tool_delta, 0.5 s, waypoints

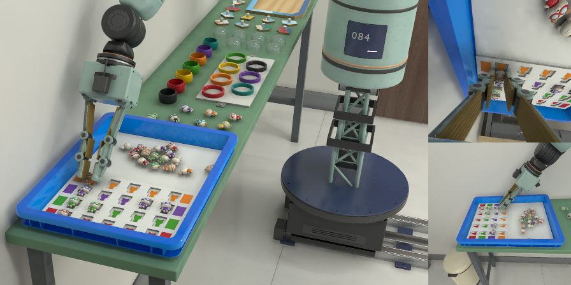R -254 802 1216, -18 79 -59, 96 1 -28, 21. Camera 847, 1 51 86, 100 -3 0

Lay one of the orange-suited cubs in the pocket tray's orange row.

R505500500500501500510
